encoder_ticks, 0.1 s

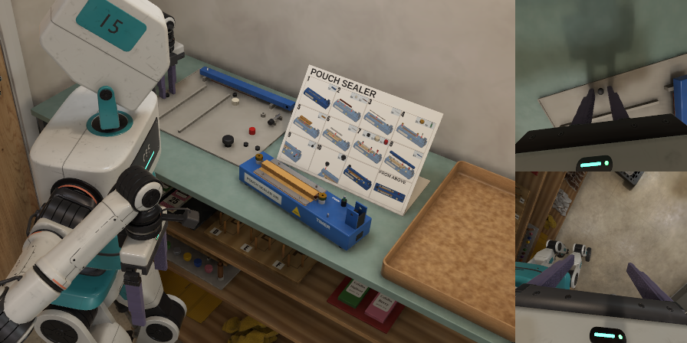R joints 160 78 -117 125 -53 116 -127, 260 -340 265, 0 0 -100, 0 -100 0, 128. L joints 93 142 -94 87 -92 88 -89, -26 706 23, 0 0 -100, 55 83 0, 31. Torso joints 342. Base. Camera 581 -1134 1250, -12 77 -63, 98 18 3
3870,2932,721,3468,1450,3365,598,128,3108,3662,981,3033,997,3047,1040,31,342,0,0,2048

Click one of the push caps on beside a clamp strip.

3870,2932,721,3468,1450,3365,598,128,3111,3662,975,3032,995,3043,1040,31,342,0,0,2048
